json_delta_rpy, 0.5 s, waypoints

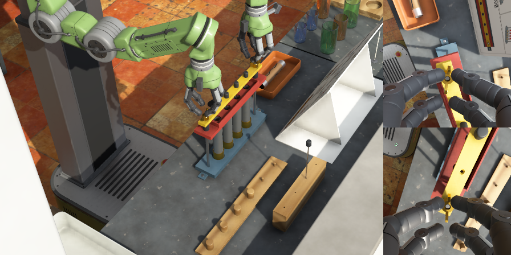R 537 -137 969, -1 0 -100, 92 40 0, 6, tips 18 -10 146, 18 12 146, -18 10 146, -18 -12 147. L 541 124 971, 0 0 -100, 94 -33 0, 6, tips 18 12 146, 18 -10 146, -18 -12 146, -18 10 146. Base. Camera 1269 -1147 2147, -43 56 -71, 82 56 -6

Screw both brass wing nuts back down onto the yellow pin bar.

{"right": {"position": {"x": 1.5, "y": 0.7, "z": -0.6}, "rotation": {"roll": 0.1, "pitch": 0.1, "yaw": 64.5}, "grip": 0.06, "thumb": {"thumb_x": 0.8, "thumb_y": -2.0, "thumb_z": 0.0}, "index": {"index_x": 0.0, "index_y": -0.4, "index_z": -0.1}, "middle": {"middle_x": 0.0, "middle_y": 1.4, "middle_z": 0.2}, "ring": {"ring_x": 0.0, "ring_y": -0.1, "ring_z": 0.0}}, "left": {"position": {"x": 0.3, "y": 0.1, "z": -1.2}, "rotation": {"roll": 0.0, "pitch": 0.0, "yaw": 64.5}, "thumb": {"thumb_x": 0.0, "thumb_y": -0.7, "thumb_z": 0.0}, "index": {"index_x": 0.0, "index_y": -1.2, "index_z": 0.4}, "middle": {"middle_x": 0.0, "middle_y": -0.1, "middle_z": 0.0}, "ring": {"ring_x": 0.0, "ring_y": 1.9, "ring_z": 0.7}}, "base": {"forward": 0.1, "left": 0.2, "turn_left": 0.0}}
